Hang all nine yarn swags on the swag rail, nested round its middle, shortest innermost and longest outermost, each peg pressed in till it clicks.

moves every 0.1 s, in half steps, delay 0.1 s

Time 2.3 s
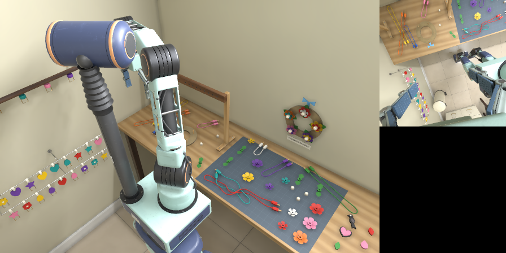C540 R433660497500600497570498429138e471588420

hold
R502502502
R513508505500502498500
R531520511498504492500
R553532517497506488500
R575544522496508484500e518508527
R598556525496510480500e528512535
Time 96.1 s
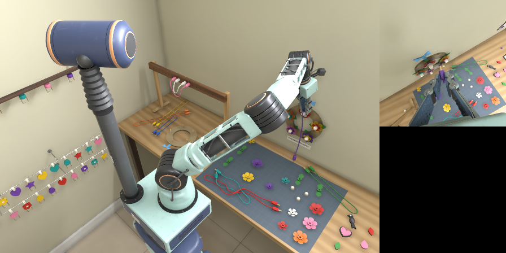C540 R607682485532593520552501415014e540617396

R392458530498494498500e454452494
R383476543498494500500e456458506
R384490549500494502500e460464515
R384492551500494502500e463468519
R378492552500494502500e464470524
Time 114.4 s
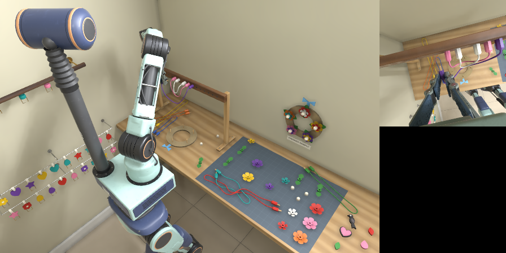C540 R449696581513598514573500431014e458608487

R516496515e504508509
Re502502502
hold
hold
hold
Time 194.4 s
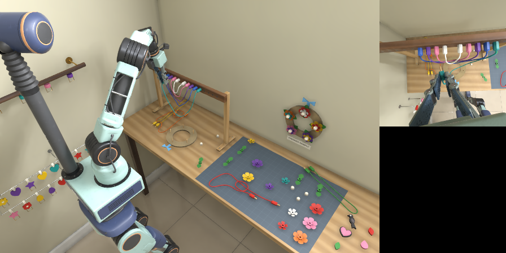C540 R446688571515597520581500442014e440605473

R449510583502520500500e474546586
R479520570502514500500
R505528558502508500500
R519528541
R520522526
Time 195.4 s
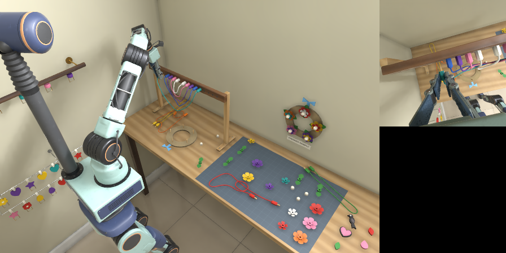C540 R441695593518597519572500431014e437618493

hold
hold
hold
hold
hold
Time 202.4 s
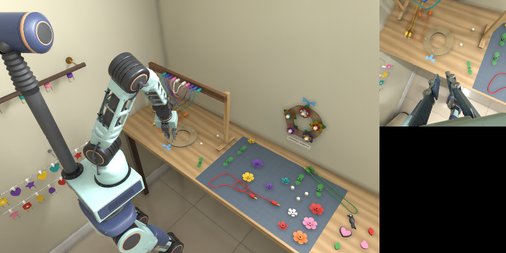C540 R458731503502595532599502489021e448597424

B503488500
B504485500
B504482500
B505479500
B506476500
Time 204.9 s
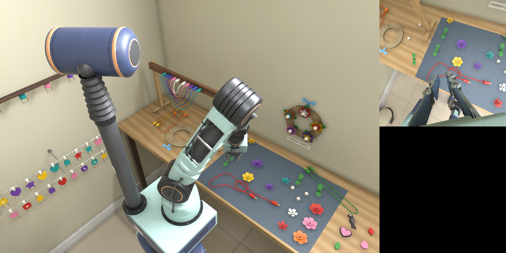C540 R533731458502595532599502489021e522597379

B506475500
B505478500
B505482500
B504485500
B503488500
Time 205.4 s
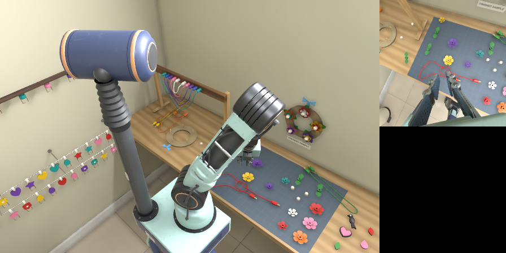C540 R543731452502595532599502489021e532597373

B502491500
B502495500
hold
hold
hold
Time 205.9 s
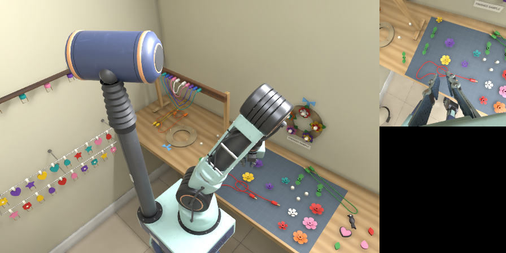C540 R545731451502595532599502489021e534597372

hold
hold
R531510511502494500500
R565522524502488500500
R593534532502482500500
R606540535502480500500
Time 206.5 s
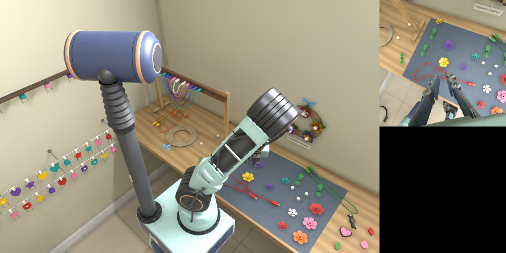C540 R554734454500594533600502495021e548606371

R610542534502478500500
R610544534503478497500
R610544534503478497500e576608493
R610542534503478497500e566610501
R610542534503478497500e555606514
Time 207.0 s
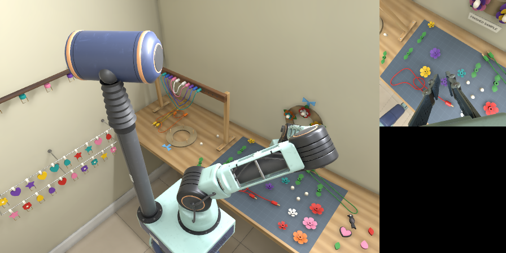C540 R583746464492594534599503516021e571635369

R613542536503478497500e545602529
R613542536503480497500e538602541
R612544534503480495500e530602553
R601542528503482495500
R589540523503486497500
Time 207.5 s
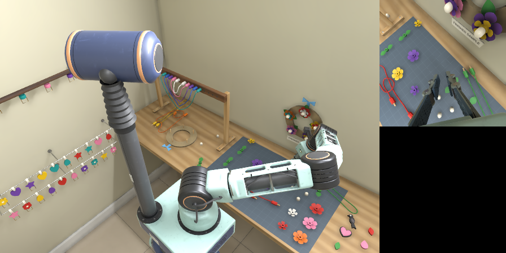C540 R613758473485593534593501536021e581664381

R572536510502490498500
R560534501501494496500
R546528494
R531522493
R517512494
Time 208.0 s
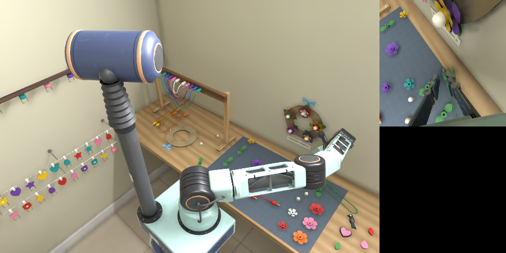C540 R628767474483593534590501543021e581676391

hold
hold
hold
hold
hold
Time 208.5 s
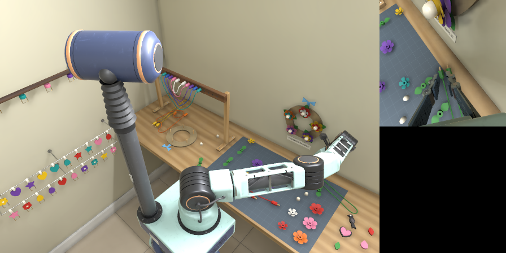C540 R630769474484593534591500542021e581677391

hold
R500498502
hold
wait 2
R492508500500494500500
R485518499500488500500
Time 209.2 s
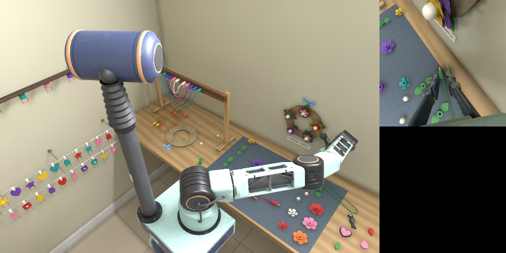C540 R629769474484593534590500544021e581678392

R488522501
R496520501
R500518500
R500520500
R500520500
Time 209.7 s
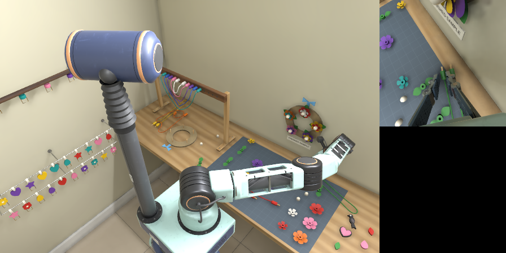C540 R628774474483593533588500547021e580681393

R502520500500500500479
hold
R502504500
R502504502
hold
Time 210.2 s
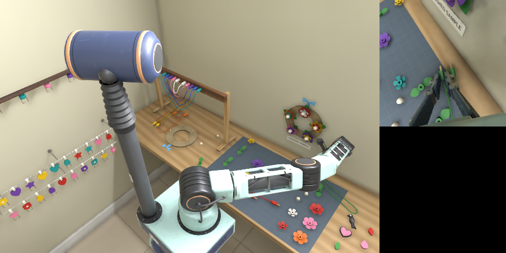C540 R628777474482593533588500547015e580683394

hold
hold
hold
R511484493
R519460485
R525436476
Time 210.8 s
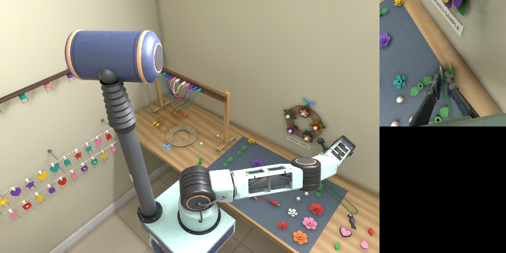C540 R630773473483593533588500547014e580681393

R530424469502502502500e503470479
R538412459504506501500e504466464
R542406451506508501500
R546398449508510500500
R545396447508514500500
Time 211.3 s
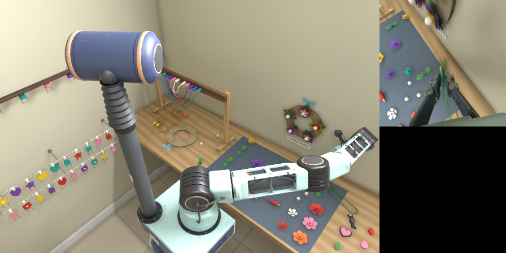C540 R641749462485591538591498542014e581670384

R541390448510518500500
R531384454514520499500
R519380465518524498500e484442420
R508376473520530499500e478442413
R498376482522532499500e467438411
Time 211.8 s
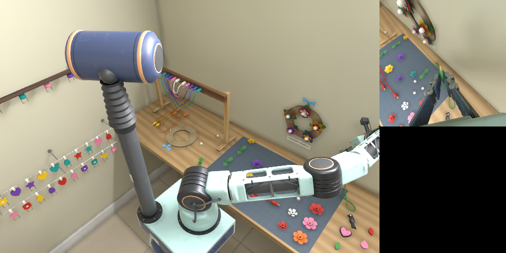C540 R648717450496585553598492520014e578654365

R491374488524532499500e458432415
R489372496522530499500e456436434
R493376504520528499500
R497382513516522500500
R500388516512516499500
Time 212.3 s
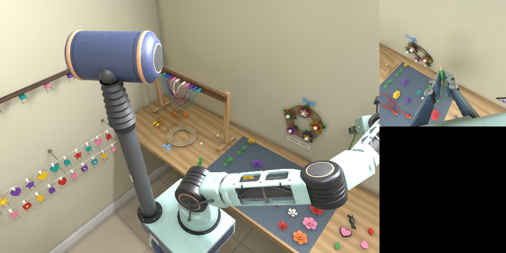C540 R646683450514573566599490491014e567637350

R505394523510514500500
R504394528510512500500
R503396530508510498500e490468529
R498396529506508499500
R490398529506508499500
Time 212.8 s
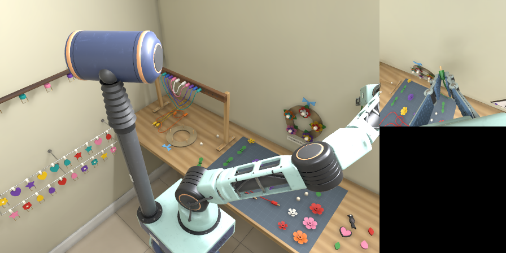C540 R647655457521568570597490480014e563626357

R481404525508508498500
R472414521506508499500
R463422517506508501500
R454428515504506501500
R446434508504506499500e462464488
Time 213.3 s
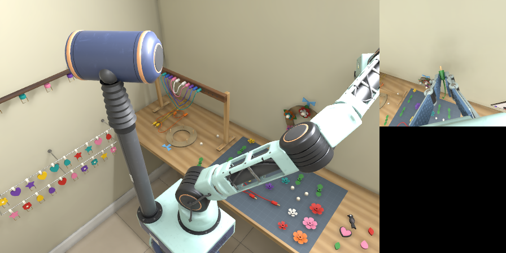C540 R638631462527565571596491472014e555615360

R440442499504506499500
R434448488506506501500
R427456478504508501500
R423468468501508504500
R421480459495506507500
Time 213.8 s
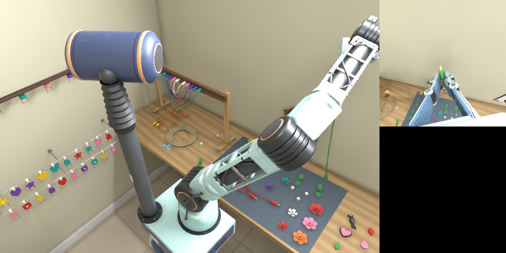C540 R620618458532562571593492464014e537604351

R423488452492506508500
R426492447490506509500
R426494445490506509500
R424496445490506510500
R424496445490506510500
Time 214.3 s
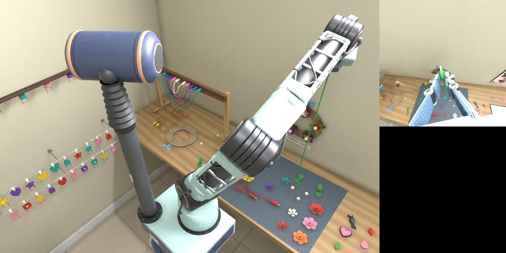C540 R600616444533570564591495458014e517598342

R424496444490506509500
R426494443492506508500
R440494454492504508500
R458496467494502508500
R478498483497502505500
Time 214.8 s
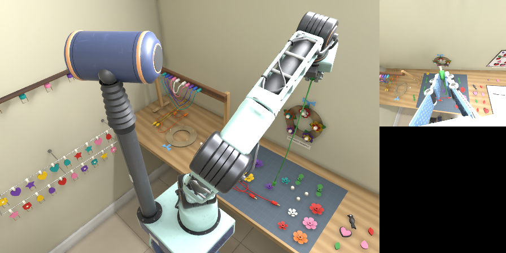C540 R583615431532576557588498453014e505598335

R492498492
hold
hold
hold
hold
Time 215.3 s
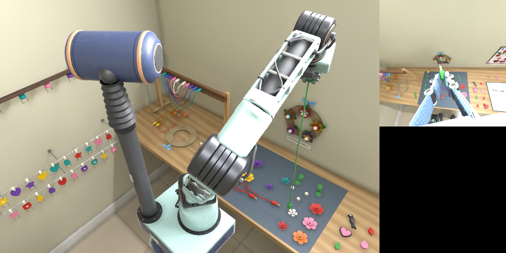C540 R582615430531576556588498453014e504599334

R500500500
hold
hold
hold
hold
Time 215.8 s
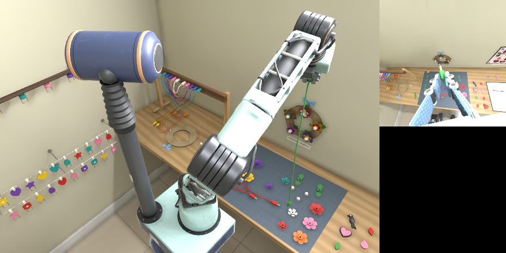C540 R582615430532576556588498453014e504599334

hold
hold
B500502500
B499505500
B498508500
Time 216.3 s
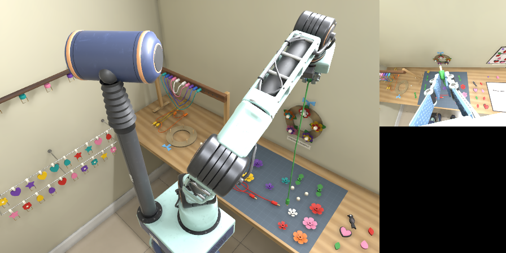C540 R581615431531576556588498453014e504599335

B497512500
B496515500
B495518500
B495521500
B494524499
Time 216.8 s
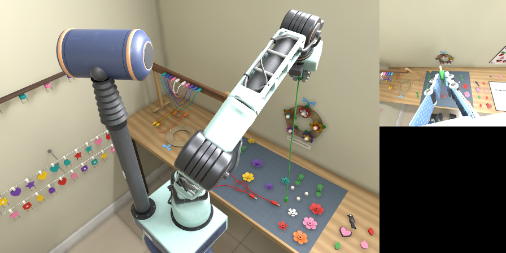C540 R574615435531576556588498453014e496599339

B494527499
B493529500
B492531500
B491533500
B492535500
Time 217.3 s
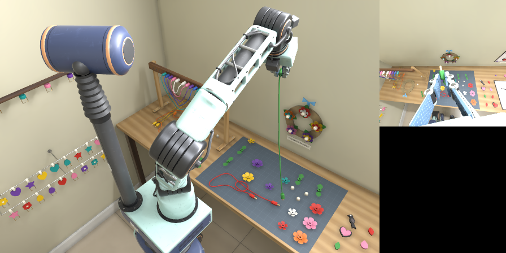C540 R560615444532576556588498453014e482599348

B491537499
B491538499
B491538500
B490539500
B490539499
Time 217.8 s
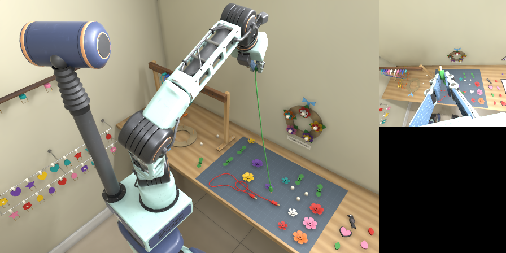C540 R544615454532576556588498453014e468599356

B490539499
B491539500
B491539500
B491538500
B491536499
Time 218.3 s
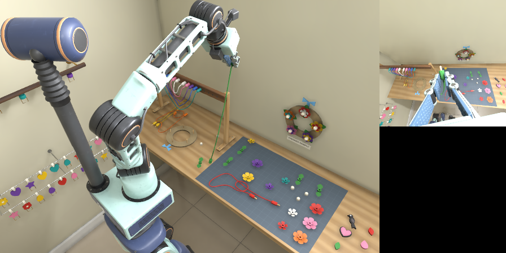C540 R523615466532576556588498453014e446599370

B491535499
B492533500
B492531500
B493529500
B494526500
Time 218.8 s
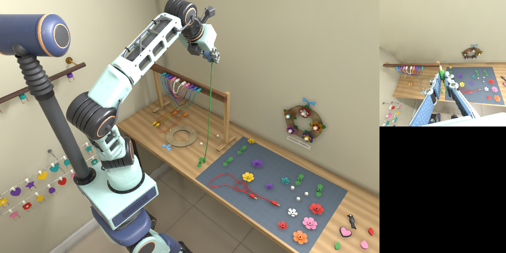C540 R508615475532576556588498452014e430599380

B494523500
B495520499
B495518499
B496515500
B497511500
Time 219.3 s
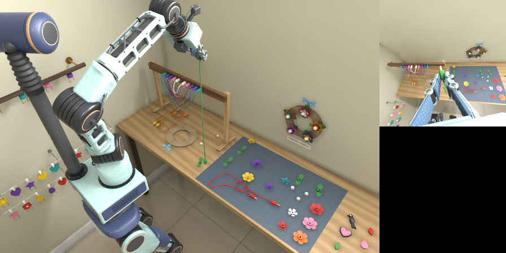C540 R499615481532576556588498452014e421599385

B499508500
B499504500
hold
hold
hold
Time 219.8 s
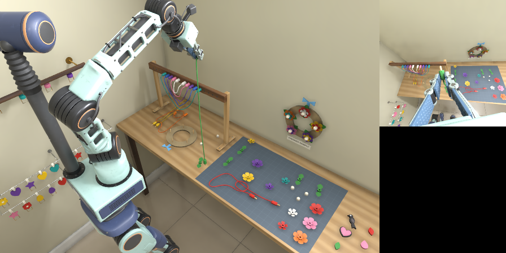C540 R497615482532576556588498452014e419599386

hold
hold
hold
hold
hold
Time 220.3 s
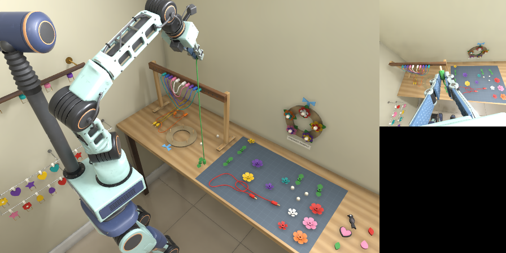C540 R497615482532576556588498452014e419599386

hold
hold
hold
hold
hold
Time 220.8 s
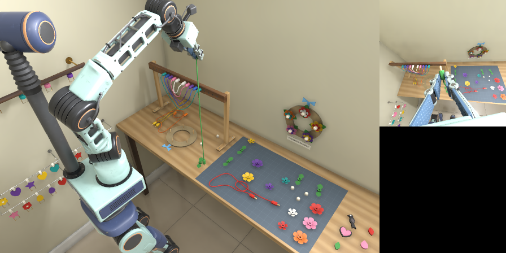C540 R497615482532576556588498452014e419599386

hold
R486502510498490509500
R472506521497476521500
R463514527496462534500
R459518528494452545500e592502550
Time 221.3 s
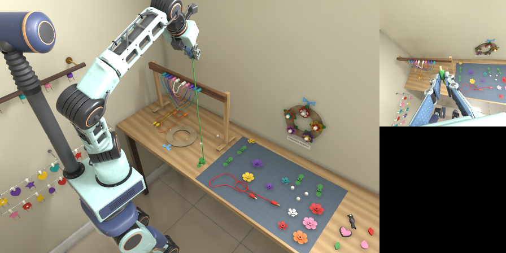C540 R492616486512581558594510467014e428599390

R456522533493446547500e585494574
R454526542492448545500e576494589
R458530547494458536500e569504574
R464534548496468528500e565516550
R475538549497484515500
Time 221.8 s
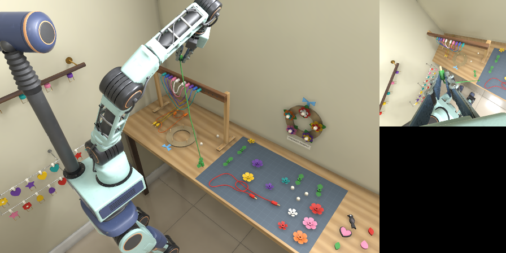C540 R480623496458578546589545505014e449600409

R479540550497500503500
R483542549497508497500
R487548548499510494500
R496556544499510494500
R500562537497510495500
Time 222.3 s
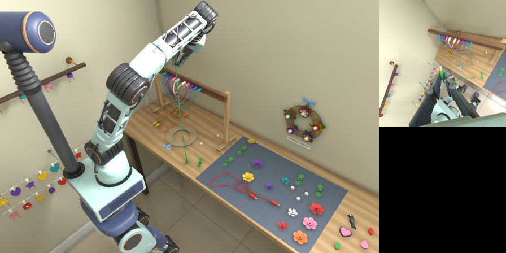C540 R476636509460579546589545501014e448599412

R505574530497512495500
R512584526496512493500
R517590521496514491500
R520592516496516491500
R522594515493520489500
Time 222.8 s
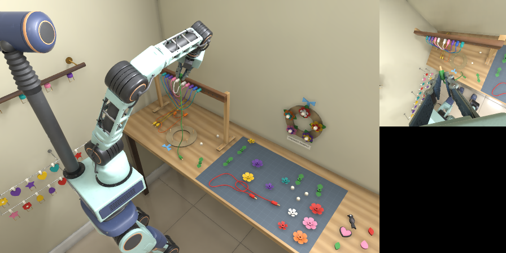C540 R479659516470583546591539489014e447598413

R525592519490524486500
R524592533487538478500
R524590548481554470500e434460577
R523576552478558466500e443470587
R525556554481552470500e472486581
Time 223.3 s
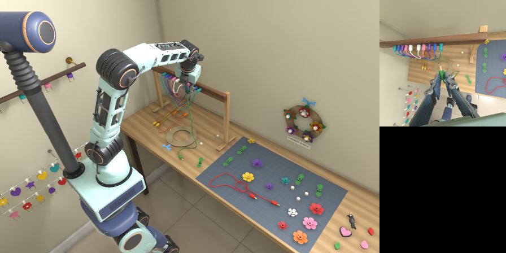C540 R485683526504592538586517451014e438592428

R526544551486544475500e501500574
R530538550492530481500e520512567
R534536548495518489500e534520556
R533528535499508494500e538522538
R526520525
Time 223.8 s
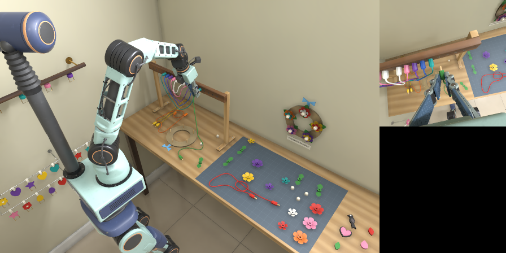C540 R493694538525593527572500431014e444595444

R513510513
hold
hold
hold
hold
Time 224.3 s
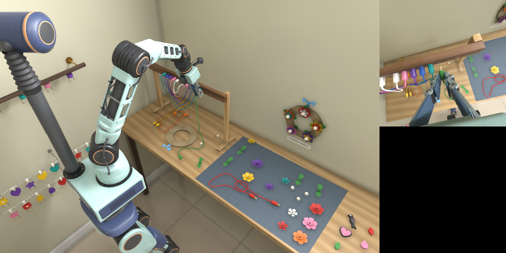C540 R495695540526593527572500431014e446596445

hold
hold
hold
hold
hold
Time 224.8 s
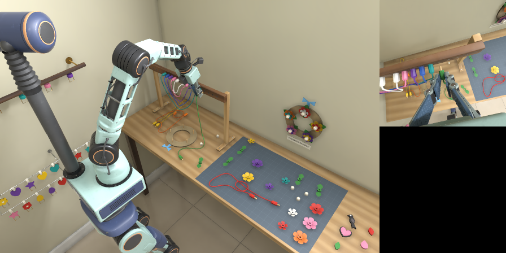C540 R495695540526593527572500431014e446596445

R505500505
R511498512
R513498511
R512500509
R511500510
